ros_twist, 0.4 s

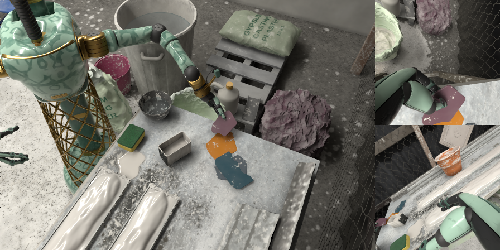R 406 -97 998, -22 91 -35, 95 13 -27, 81, tips 13 -10 103, 18 89 104, 3 90 105. L 389 569 827, 94 22 -27, 34 -33 88, 0, tips 11 -32 104, 16 -42 105, 3 -43 104. Camera 1077 211 1789, -58 18 -80, 32 95 -2

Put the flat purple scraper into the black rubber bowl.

right_twist: {linear: {x: 0.001, y: -0.001, z: 0.000}, angular: {x: 0.00, y: 0.00, z: 0.00}}
right_gripper: {position: 0.081}
right_thumb: {thumb_x: 0.000, thumb_y: 0.000, thumb_z: 0.000}
right_index: {index_x: 0.000, index_y: 0.000, index_z: 0.000}
right_middle: {middle_x: 0.000, middle_y: 0.000, middle_z: 0.000}
left_twist: {linear: {x: 0.015, y: -0.078, z: 0.021}, angular: {x: 0.00, y: 0.00, z: 0.00}}
left_gripper: {position: 0.000}
left_thumb: {thumb_x: 0.000, thumb_y: 0.000, thumb_z: 0.000}
left_index: {index_x: 0.000, index_y: 0.000, index_z: 0.000}
left_middle: {middle_x: 0.000, middle_y: 0.000, middle_z: 0.000}
